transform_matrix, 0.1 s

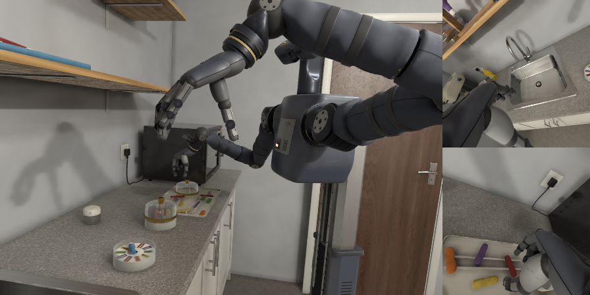R 445 -469 141, 5 15 -99, 73 -68 -7, 29, tips 15 14 125, 15 72 126, 6 43 74, -10 40 66, -21 39 60. L 444 419 421, 0 0 -100, -100 0 0, 96, tips 15 12 123, 21 -106 124, 4 -106 125, -13 -107 122, -28 -104 102. Base. Camera 491 898 463, -17 -98 -13, -98 17 5
right matrix: 0.679 0.733 0.051 0.445 0.720 -0.677 0.153 -0.469 0.147 -0.067 -0.987 0.141; gripper: 0.029; thumb: 0.015 0.014 0.125; index: 0.015 0.072 0.126; middle: 0.006 0.043 0.074; ring: -0.010 0.040 0.066; little: -0.021 0.039 0.060
left matrix: 0.000 -1.000 -0.001 0.444 -1.000 0.000 0.000 0.419 0.000 0.001 -1.000 0.421; gripper: 0.096; thumb: 0.015 0.012 0.123; index: 0.021 -0.106 0.124; middle: 0.004 -0.106 0.125; ring: -0.013 -0.107 0.122; little: -0.028 -0.104 0.102
base: 0.000 0.000 0.000

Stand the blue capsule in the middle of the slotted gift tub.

right matrix: 0.590 0.805 0.054 0.463 0.781 -0.587 0.213 -0.413 0.204 -0.083 -0.975 0.144; gripper: 0.019; thumb: 0.015 0.023 0.125; index: 0.015 0.068 0.126; middle: 0.006 0.043 0.075; ring: -0.010 0.040 0.067
left matrix: 0.000 -1.000 0.000 0.444 -1.000 0.000 0.000 0.419 0.000 0.000 -1.000 0.421
